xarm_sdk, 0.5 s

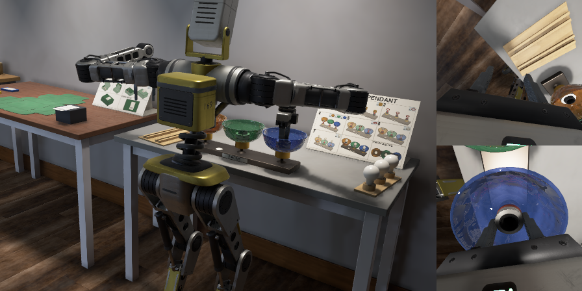R 332 -182 112, 0 0 -100, 99 15 0, 54. L 250 469 197, 0 0 -100, 60 -80 0, 66. Base. Camera -1179 -831 599, 81 51 -30, 54 -84 5
right.set_servo_cartesian([331.5, -182.2, 112.1, 180.0, 0.0, 98.6])
right.set_gripper_position(421)
left.set_servo_cartesian([249.9, 469.3, 197.1, -180.0, 0.2, 36.7])
left.set_gripper_position(509)
base.move(0.0, 0.0, 0.0)

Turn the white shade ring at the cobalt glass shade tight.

right.set_servo_cartesian([331.4, -182.2, 111.2, 180.0, 0.0, 100.0])
right.set_gripper_position(513)
left.set_servo_cartesian([250.0, 469.2, 197.1, -180.0, 0.2, 36.7])
